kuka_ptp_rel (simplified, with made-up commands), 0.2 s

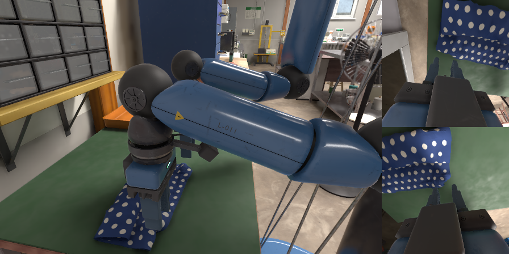R joints -22 0 107 0 -108 31, 407 -84 830, 0 0 -100, -16 -99 0, 32. L joints -11 3 104 0 -107 2, 445 147 830, 0 0 -100, -16 -99 0, 32. Torso joints 691. Base. Camera 367 434 1129, 6 -91 -41, -100 -6 -1

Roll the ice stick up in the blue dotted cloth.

R: PTP_REL {A1 -0.57, A2 -0.09, A3 -1.06, A4 0.01, A5 1.13, A6 0.58}
L: PTP_REL {A1 -0.80, A2 -0.06, A3 -0.94, A4 0.01, A5 0.97, A6 0.81}
